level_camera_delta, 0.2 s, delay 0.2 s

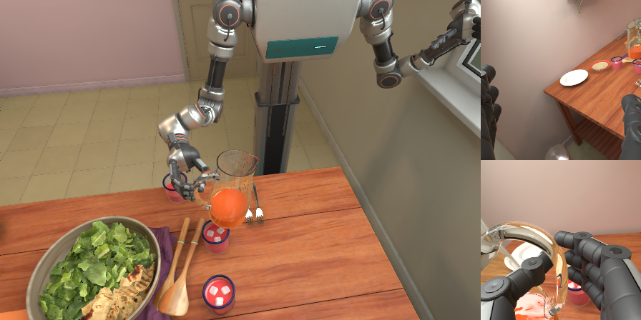R -123 577 433, 37 7 -93, -93 11 -36, 8, tips 0 -15 144, 23 3 145, 0 10 146, -23 11 148. L 680 390 852, -48 7 -88, -79 41 46, 126, tips 0 76 145, 23 -74 147, 0 -74 147, -23 -74 147. Base. Camera 890, 0 73 68, 100 1 0

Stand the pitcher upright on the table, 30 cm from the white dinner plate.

R582513459505499488492t500526486i500499499m500484492r500475487 L501500501500500500500 B500500500
